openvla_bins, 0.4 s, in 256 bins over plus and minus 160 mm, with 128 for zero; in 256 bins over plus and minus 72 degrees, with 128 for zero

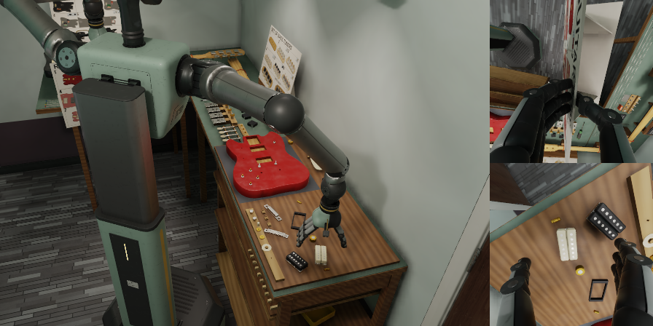R 255 260 1413, -5 81 59, -99 -11 7, 126, tips 0 -75 145, 23 74 147, 0 74 147, -23 74 147. L -616 -450 1829, -5 77 64, -44 -59 68, 0, tips 0 9 144, 23 -6 146, 0 -6 146, -23 -6 146. Base. Camera 1122, 2 -81 -59

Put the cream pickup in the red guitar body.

128 127 127 128 128 128 250 128 132 128 128 124 128 128 124 128 128 124 128 128 128 128 128 128 128 0 128 128 128 128 128 128 128 128 128 128 128 128 128 128 128
